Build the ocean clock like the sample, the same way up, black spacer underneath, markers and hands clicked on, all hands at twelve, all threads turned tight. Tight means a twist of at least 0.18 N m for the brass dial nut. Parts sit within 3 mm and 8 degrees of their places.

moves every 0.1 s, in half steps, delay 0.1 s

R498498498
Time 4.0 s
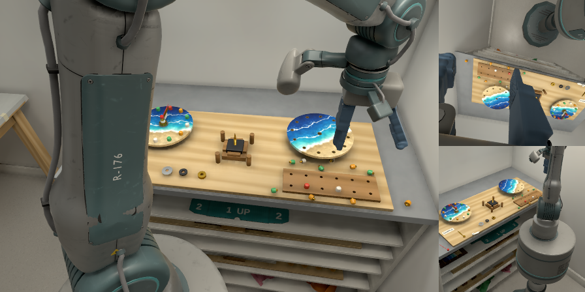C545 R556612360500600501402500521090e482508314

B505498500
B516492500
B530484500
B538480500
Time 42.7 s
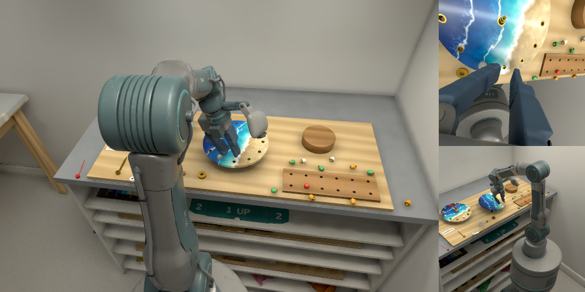C545 R510670410527596494580474446022e474565331

R606492452512606508500
R600494453511606506500
R597498455509606505500
R594500455509606505500
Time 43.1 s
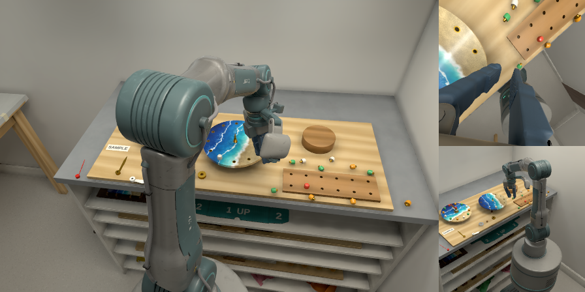C545 R532669401513598487519484403022e481566334

R596502457507606507500
R595504457505604508500
R596506457504604507500
R599510456503604505500
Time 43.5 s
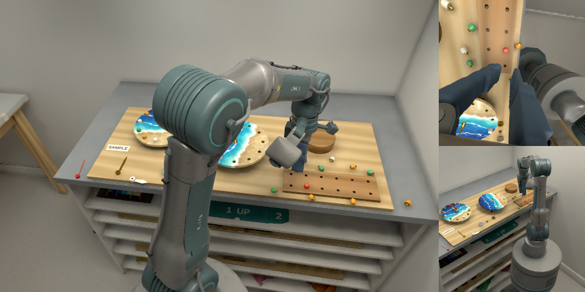C545 R553670392495599488445487417022e493569338

R604512455500606507500
R607518455501602508500
R612524454501598510500
R599534458499586510500
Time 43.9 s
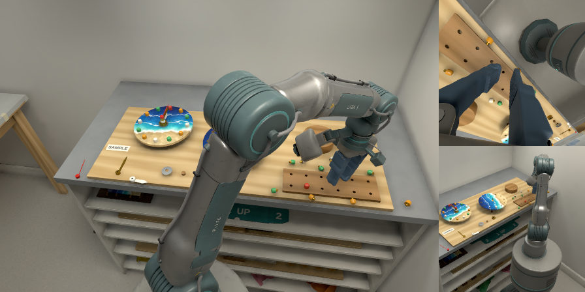C545 R576675382481598498404481478022e512576339

R578544464497568512500
R545546479497544510500
R515536491499520504500
R496520499
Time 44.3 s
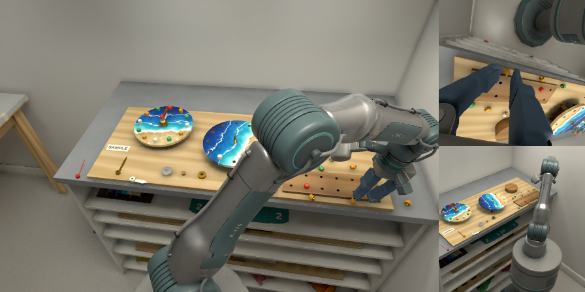C545 R588684377473596504405473514022e525583339

R492508500
R496500499
hold
hold
hold
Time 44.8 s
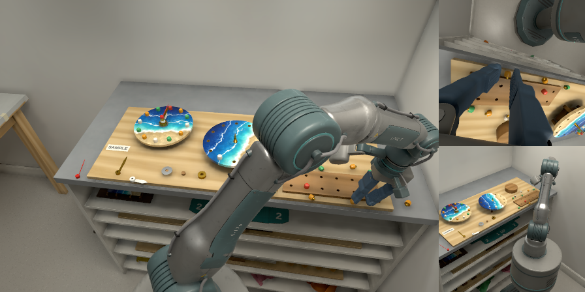C545 R588685377474597504404474514022e525583340

hold
R496496499
hold
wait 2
R492510500500494500500
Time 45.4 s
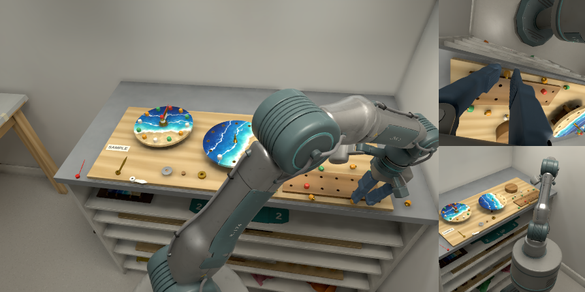C545 R587685378474597504404474513022e525583340

R486524502500488500500
R486530502500488500500
R490528500500490500500
R494524499
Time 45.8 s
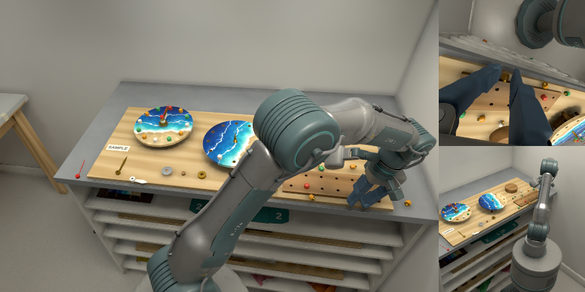C545 R585691378474597502404474506022e526584341

R496520499
R498510498
hold
R496504499500500500490
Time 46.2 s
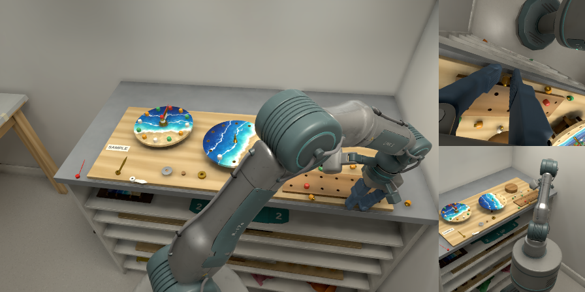C545 R585694378475597502403474505021e526585342

hold
hold
hold
hold
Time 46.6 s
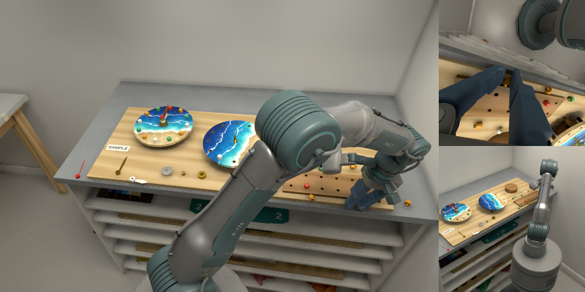C545 R585694378474597502403474505015e526585342

R498500498500500500496
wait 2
R498482498
R492462502498498498500
R465450511487486495500
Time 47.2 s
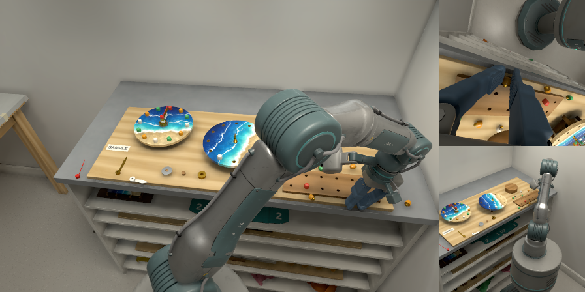C545 R585691378475597501403475504015e525584341

R433450521475474488500
R406456532465462483500
R394462536458454481500
R391466540454448477500
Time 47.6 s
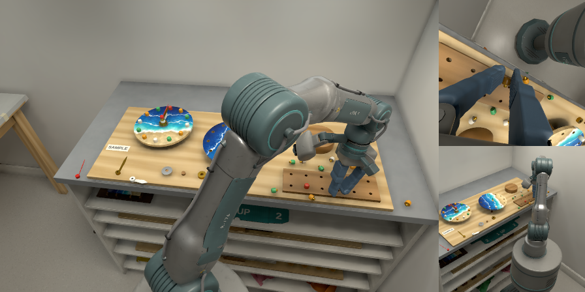C545 R567682385489596473403485484015e508577347

R394470541453442470500
R393470543455438463500
R394472544456432456500
R397472548459428452500
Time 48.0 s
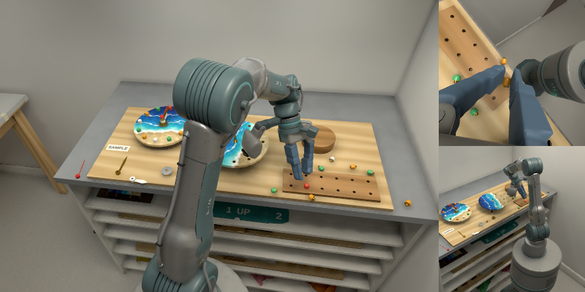C545 R544676394533579448417498444015e489574355

R398472554465424449500
R397474558473420446500
R393476562479416447500
R389478564484416448500
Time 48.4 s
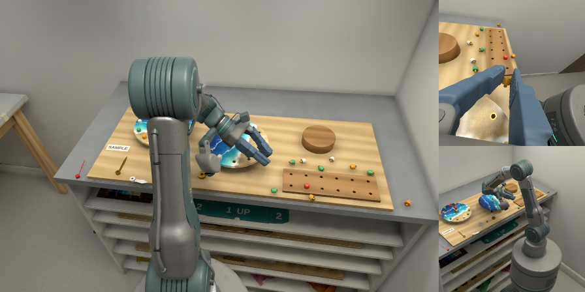C545 R521671406585544471464506407015e469574359

R387480566490418452500
R385486565496422460500
R384492564499426466500
R397504556499436472500
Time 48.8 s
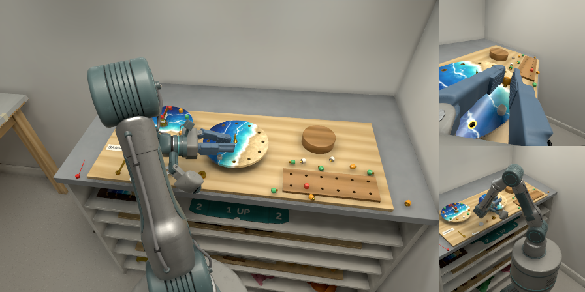C545 R496668420596513524524504403015e452577361

R418516543500450480500
R456524523499472489500
R489524506499490497500
R504514500
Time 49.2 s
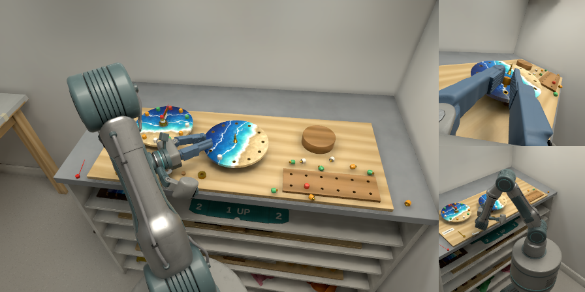C545 R485673426588504547547500412015e444581365

R504504497500500500500
hold
hold
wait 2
R505498498
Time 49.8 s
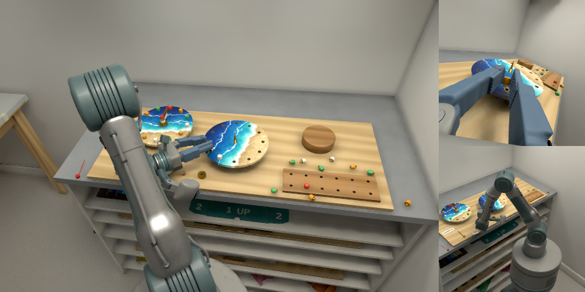C545 R485673426588504547547500412015e443582366

R506498497
hold
hold
hold
R505506496506500494500
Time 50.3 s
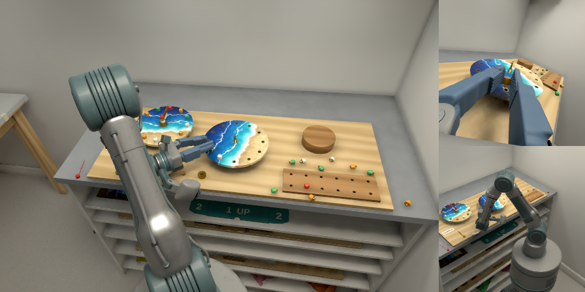C545 R486673426588504547547500412015e444582366

R506512492508500489500
R507514495506500492500
R506508496
R504504497
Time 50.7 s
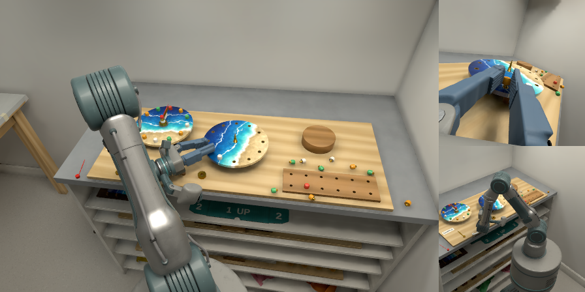C545 R487676426588497547547502412015e441587372

R501504498
hold
hold
hold
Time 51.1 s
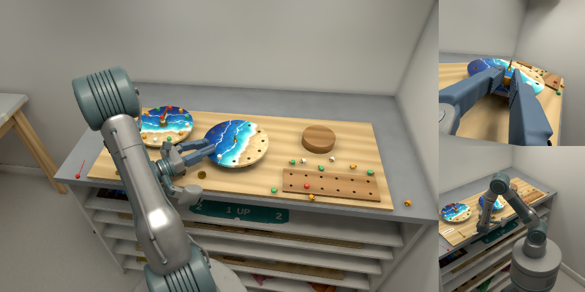C545 R487676426588497547547502412014e441587372

R501498498
R501492498
R501490498
R501490498
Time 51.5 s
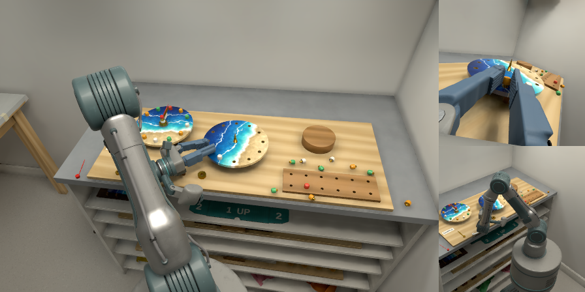C545 R487676426588498547547502412014e442586371

hold
R501496498
hold
hold
R502498496502500496500
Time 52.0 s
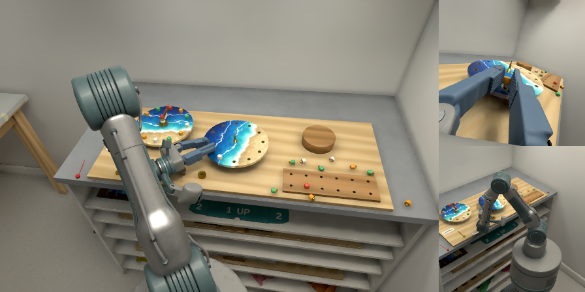C545 R487675426588498547547502412014e442586371

R504500497505500494500
R504504497
R502506496
R502506496
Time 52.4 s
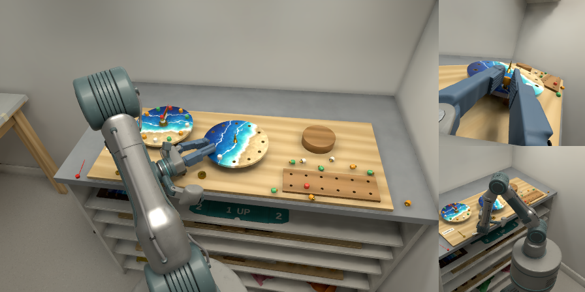C545 R487676426588494547547502412014e441588374

R501506498
hold
hold
hold
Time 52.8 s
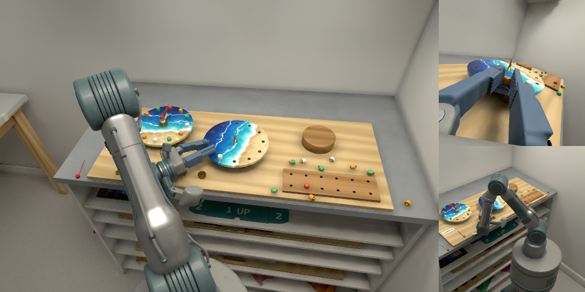C545 R487677426588494547547502412014e440589374

R502496496
R502496496500500500510
R502496496500500500507
hold
hold
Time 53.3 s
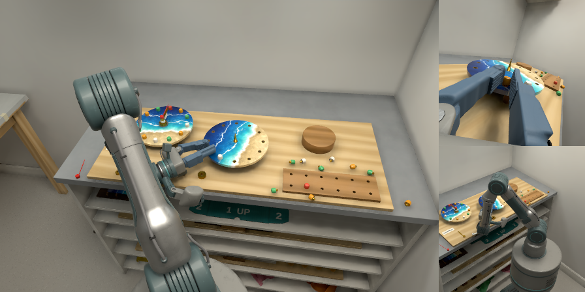C545 R487677425588494547547502412022e440589374

R503494499
R504480495502502501500
R508466488505506507500
R526464472519522526500
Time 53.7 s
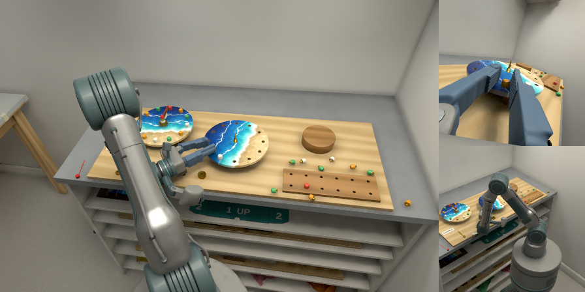C545 R488674425589494546546503411021e442586371

R547472459531540545500
R556486451540554558500
R555496451547562564500
R548502452551566564500
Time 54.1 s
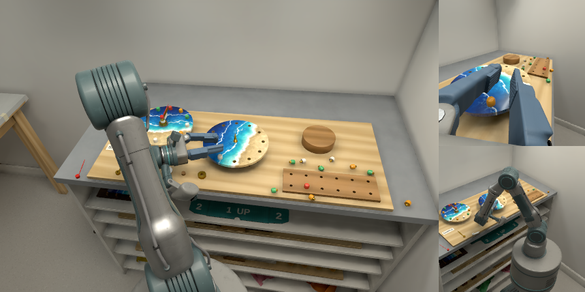C545 R497670417597519517510536407021e454575358

R543506456551566562500
R539508460553568557500
R535508461554570555500
R533510465552572553500
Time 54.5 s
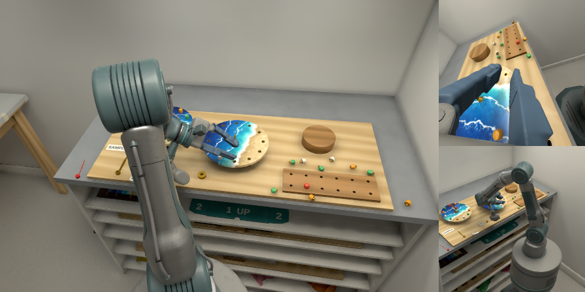C545 R505672408579560487446558438021e467569345

R530510468553574549500
R529510470553576544500
R529508471550580541500
R529508472549582538500
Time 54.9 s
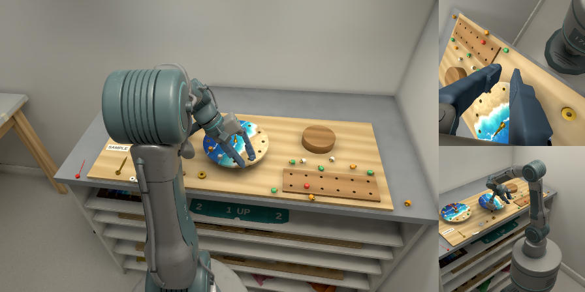C545 R512674402542589482410543503021e474566332

R529510473549584534500
R533510475547586531500
R535510474545588528500
R539512475541590526500
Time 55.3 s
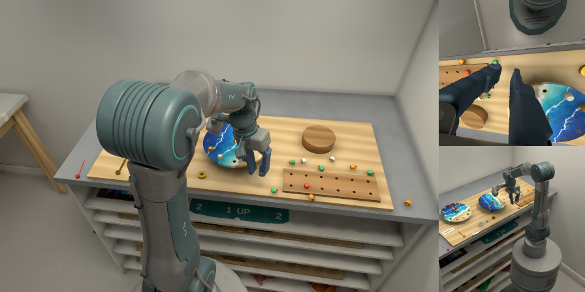C545 R519676397511599500427508568021e475565323

R541516475537588525500
R540524479531580523500
R532530485521568519500
R517530494511540511500
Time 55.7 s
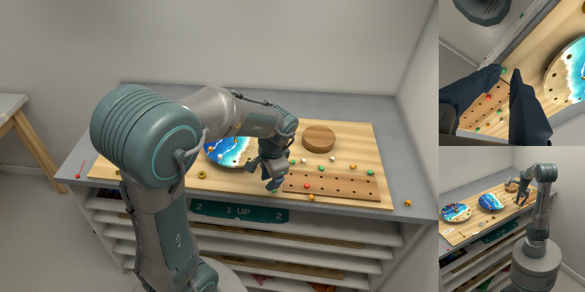C545 R529680392499597523482477596021e476564321

R504526502
R498514502
hold
hold
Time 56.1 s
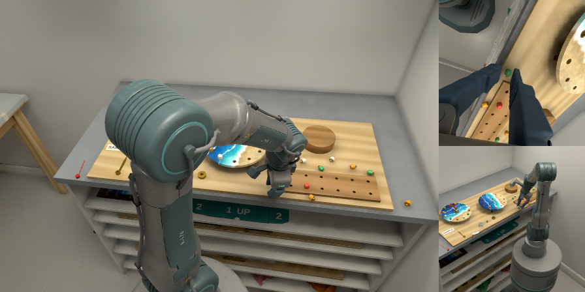C545 R530685393499597526494474596021e478565323

R498498498500500500500
R498500500
R497510506
R493522513500498500500
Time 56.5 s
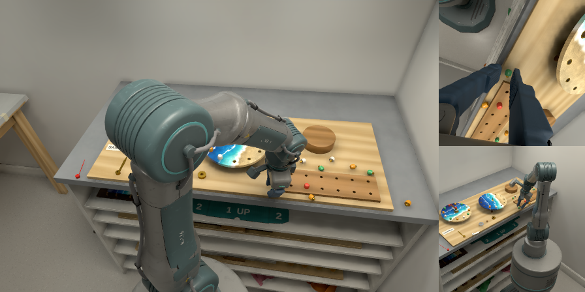C545 R530686393499597526494474596021e479565323

R493528513
R497526508
R498524502
R498520500
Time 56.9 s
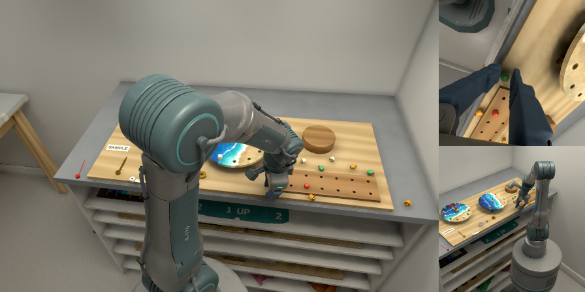C545 R529692395498597525494475596021e482566328

R498510500
hold
R498502500502500500490
hold
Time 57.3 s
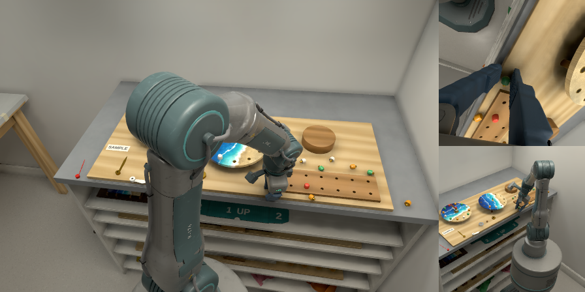C545 R529694395499597525494475597021e483566328

hold
hold
hold
hold
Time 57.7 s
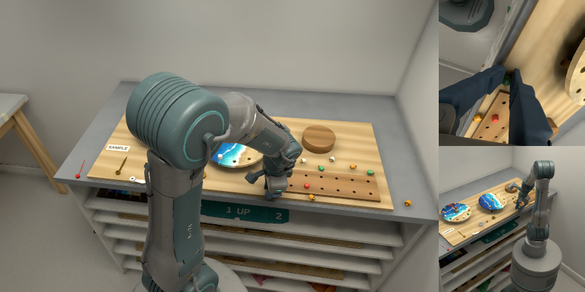C545 R529694396499597526494474596014e483566328

hold
hold
R498482498
R494462500500500504500
R477440514506506520500
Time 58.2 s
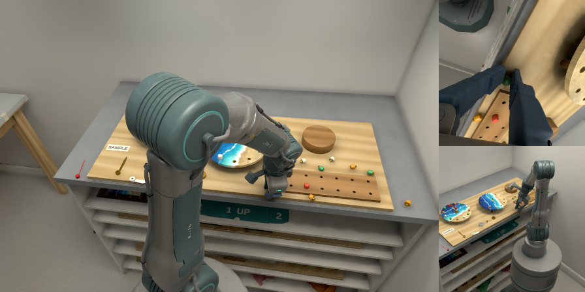C545 R529692396498596526494474596014e481565327

R458428529509516541500
R442434540511522569500
R434444544513522589500
R437452544517520599500
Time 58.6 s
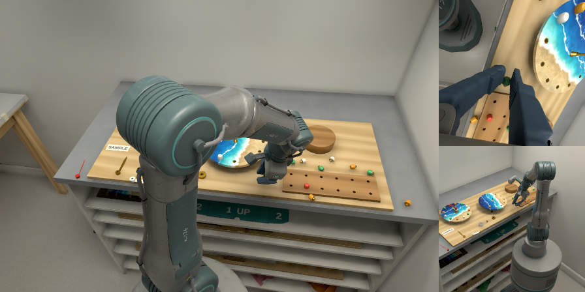C545 R520679402468588534516470594014e486566329

R442456542517518601500
R444462540517514601500
R447470539518512599500
R455486535515510590500
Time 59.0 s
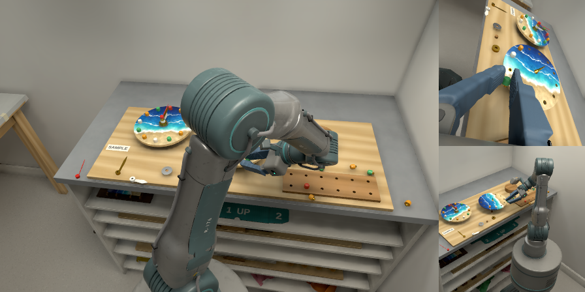C545 R508671411424543548545483587014e508575343

R465504527508508574500
R480518514503504545500
R490522503
R495512496
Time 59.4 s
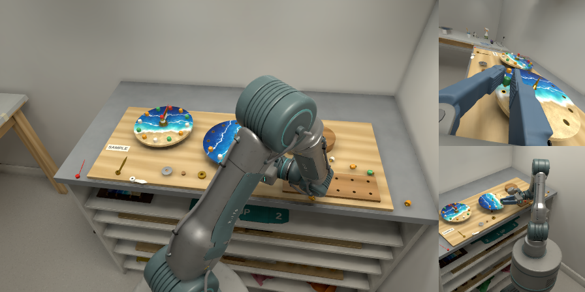C545 R502673416415504553553500585014e521587354

hold
hold
hold
hold
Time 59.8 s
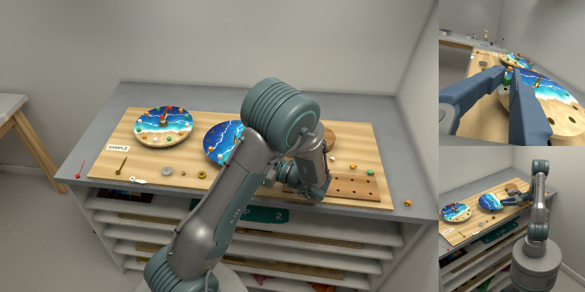C545 R502674416415505553553500585014e521587354

hold
R494500499
hold
R496498500
hold
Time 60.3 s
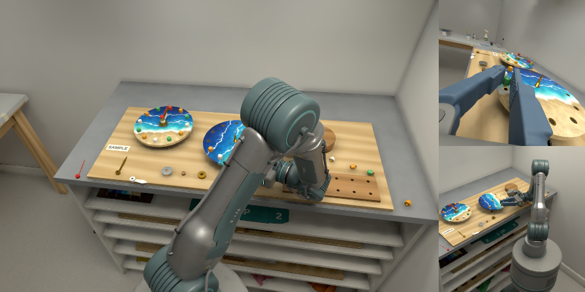C545 R502674416415505553553500585014e521587355

hold
R500502500
R501506502
R499508503
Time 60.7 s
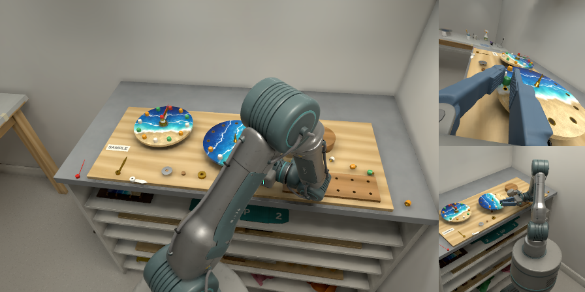C545 R502675417415505553553500585014e522588355

R497506502
R496506500
R496504498
hold
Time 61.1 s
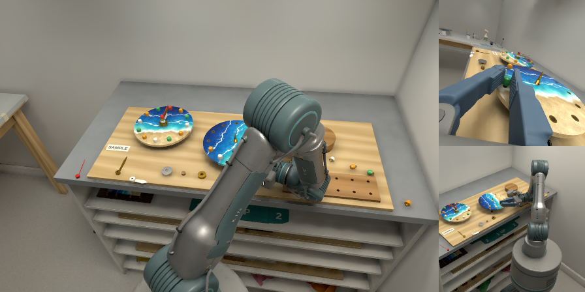C545 R502676417415505553553500585014e523589356

R499500498
R499498498
hold
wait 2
R497496499500500500510
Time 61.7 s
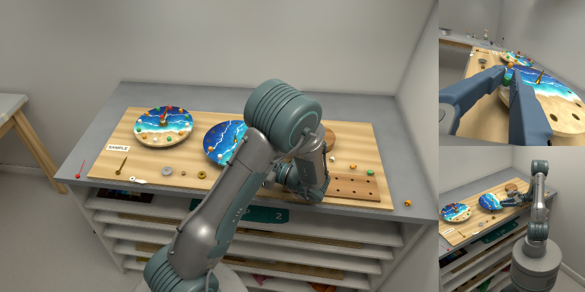C545 R502677417415505553553500585014e523589356

R497496499500500500507
hold
hold
R499494498
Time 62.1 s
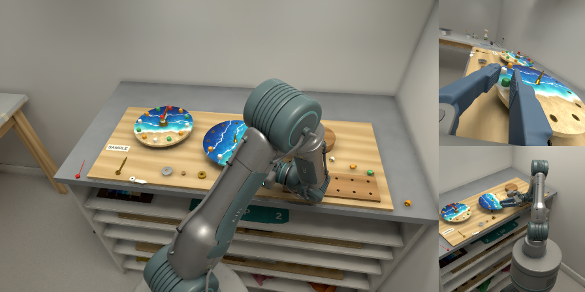C545 R502676417415505553553500585021e523589356

R500480500503498498500
R504464502508496490500
R513460506524490469500
R526466506542480448500
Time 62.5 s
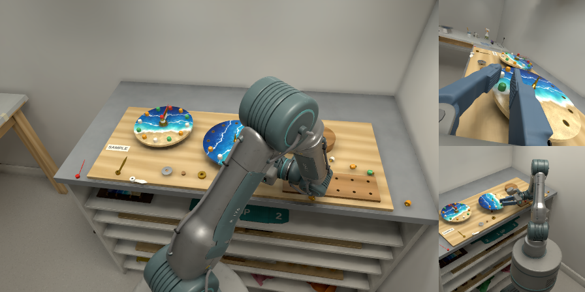C545 R503671418414509551549488586021e519585353

R539478507556470433500
R546486507563462425500
R548492506562456426500
R548496503561450426500
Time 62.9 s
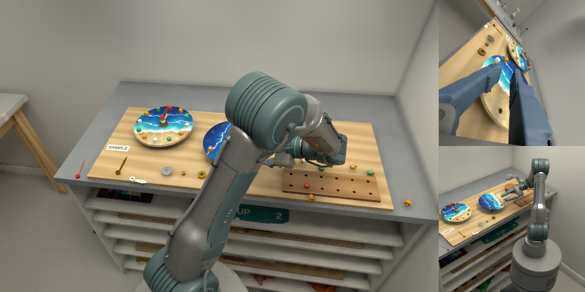C545 R513667420414536536505435576021e514581351

R546500502559444431500
R545502503555438433500
R545504504553432437500
R546504503550426440500
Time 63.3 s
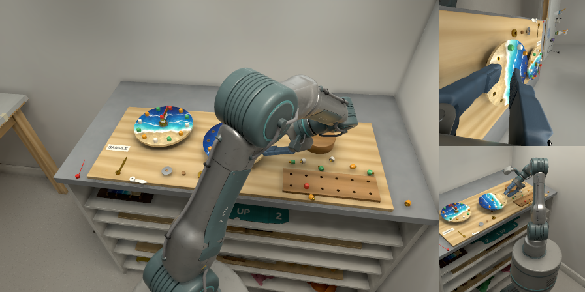C545 R523668421427565521442425531021e510579351

R547504502545422443500
R548504503541416447500
R548504504536412450500
R548506505530408454500
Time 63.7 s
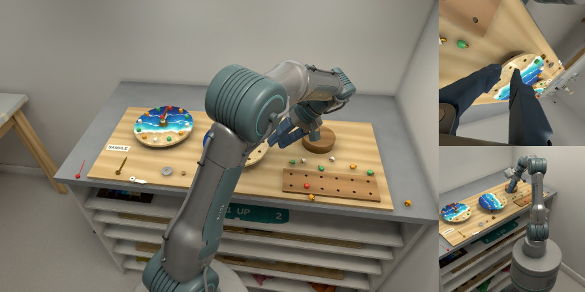C545 R534670422450586506418455465021e506578353

R550508501523404458500
R551508502518402461500
R554510504512400465500
R557512503504398469500
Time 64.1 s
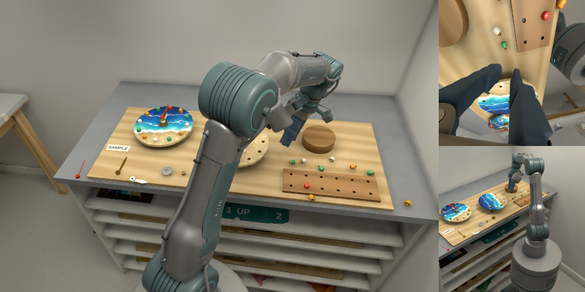C545 R546672423478597493456484412021e503579356

R560518503495396472500
R562526503490398476500
R557538500485408483500
R546546496482426490500
